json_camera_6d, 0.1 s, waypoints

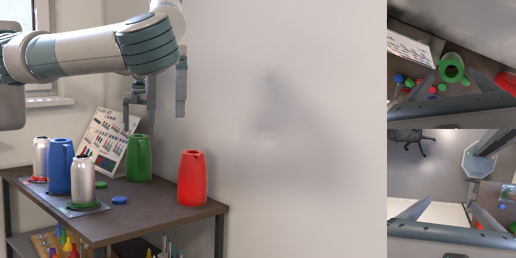R -74 -51 1223, -2 98 18, -58 -16 80, 128. L -241 6 2084, -2 98 19, 93 9 -36, 110. Base. Camera 626, 2 -98 -19
{"right": {"position": [-0.074, -0.051, 1.223], "rotation": [-0.816, 0.090, -0.570, -0.577, -0.161, 0.801], "gripper": 0.128}, "left": {"position": [-0.241, 0.006, 2.084], "rotation": [0.371, -0.165, 0.914, 0.928, 0.092, -0.360], "gripper": 0.110}, "base": [0.000, 0.000, 0.000]}

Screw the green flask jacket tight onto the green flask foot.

{"right": {"position": [-0.074, -0.051, 1.224], "rotation": [-0.817, 0.092, -0.569, -0.576, -0.165, 0.800], "gripper": 0.128}, "left": {"position": [-0.243, 0.038, 2.090], "rotation": [0.378, -0.161, 0.912, 0.926, 0.093, -0.367], "gripper": 0.110}, "base": [0.000, 0.000, 0.000]}
